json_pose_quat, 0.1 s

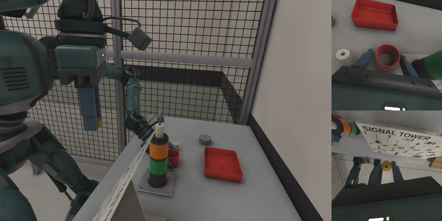R 484 -245 1084, 0 0 -100, 37 -93 -1, 27. L 587 87 791, 80 -14 -58, -18 -98 0, 75. Base. Camera 657 -506 1217, -16 92 -36, 98 19 5
{"right": {"position": [0.484, -0.245, 1.084], "rotation": [0.003, -0.982, -0.187, 0.002], "gripper": 0.027}, "left": {"position": [0.587, 0.087, 0.791], "rotation": [0.040, 0.886, -0.081, 0.454], "gripper": 0.075}, "base": [0.000, 0.000, 0.000]}

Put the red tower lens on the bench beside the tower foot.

{"right": {"gripper": 0.000}, "left": {"position": [0.587, 0.087, 0.793], "rotation": [0.040, 0.887, -0.081, 0.454], "gripper": 0.078}}
